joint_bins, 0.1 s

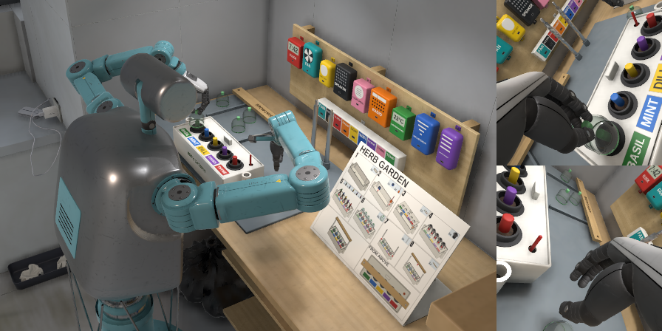R joints 116 32 -93 108 85 -56 27, 521 -20 132, 0 0 -100, 59 81 0, 32, tips 15 23 124, 23 70 125, 6 70 125. L joints 133 94 -96 131 97 -71 9, 426 335 167, 0 0 -100, -87 50 0, 4, tips 15 -35 124, 24 -56 126, 6 -53 124. Torso joints 172. Base. Camera -351 -1320 1193, 42 71 -57, 86 -50 1

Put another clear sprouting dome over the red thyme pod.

125 135 124 130 119 131 135 84 128 128 128 128 128 128 128 128 128 128 128 128 128 128 128 128 0 128 128 128 128 128 128 128 128 128 128 128 128 128
